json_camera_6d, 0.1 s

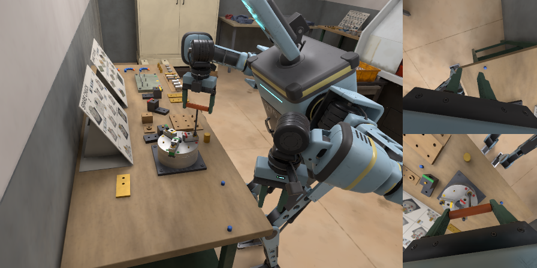R -14 -99 979, -8 85 53, 95 22 -21, 89. L 172 173 654, -7 84 53, -97 -18 16, 36. Base. Camera 661, 8 -85 -53
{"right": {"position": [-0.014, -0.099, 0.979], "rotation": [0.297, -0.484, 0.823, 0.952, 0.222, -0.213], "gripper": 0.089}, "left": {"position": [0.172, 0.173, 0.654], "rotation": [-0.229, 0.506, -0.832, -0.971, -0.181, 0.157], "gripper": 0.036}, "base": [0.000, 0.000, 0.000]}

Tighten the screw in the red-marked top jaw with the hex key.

{"right": {"position": [-0.014, -0.098, 0.978], "rotation": [0.725, -0.314, 0.613, 0.684, 0.432, -0.587], "gripper": 0.079}, "left": {"position": [0.172, 0.173, 0.654], "rotation": [-0.229, 0.506, -0.832, -0.971, -0.181, 0.157], "gripper": 0.036}, "base": [0.000, 0.000, 0.000]}
